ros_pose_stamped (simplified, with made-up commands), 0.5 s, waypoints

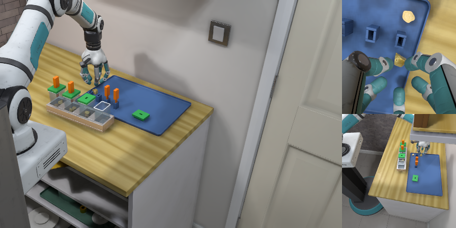R 704 129 71, 0 0 -100, 76 65 0, 38, tips 0 -27 146, 25 -8 147, 16 22 147, -16 22 147, -25 -8 147. Base. Camera -540 -638 894, 79 26 -56, 36 -93 8
pose: {position: {x: 0.7042, y: 0.1286, z: 0.0710}, orientation: {x: 0.416, y: 0.909, z: 0.000, w: 0.002}}
gripper: {position: 0.0375}
thumb: {thumb_x: 0.0000, thumb_y: -0.0265, thumb_z: 0.1464}
index: {index_x: 0.0251, index_y: -0.0082, index_z: 0.1469}
middle: {middle_x: 0.0160, middle_y: 0.0217, middle_z: 0.1471}
ring: {ring_x: -0.0156, ring_y: 0.0219, ring_z: 0.1466}
little: {little_x: -0.0248, little_y: -0.0080, little_z: 0.1467}
base: {forward: 0.0000, left: 0.0000, turn_left: 0.000}

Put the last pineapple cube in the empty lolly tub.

pose: {position: {x: 0.7056, y: 0.1274, z: 0.0303}, orientation: {x: 0.424, y: 0.905, z: -0.002, w: 0.000}}
gripper: {position: 0.0261}
thumb: {thumb_x: 0.0000, thumb_y: -0.0215, thumb_z: 0.1464}
index: {index_x: 0.0200, index_y: -0.0061, index_z: 0.1469}
middle: {middle_x: 0.0121, middle_y: 0.0167, middle_z: 0.1471}
ring: {ring_x: -0.0125, ring_y: 0.0178, ring_z: 0.1466}
little: {little_x: -0.0199, little_y: -0.0060, little_z: 0.1467}
base: {forward: 0.0001, left: 0.0000, turn_left: 0.000}
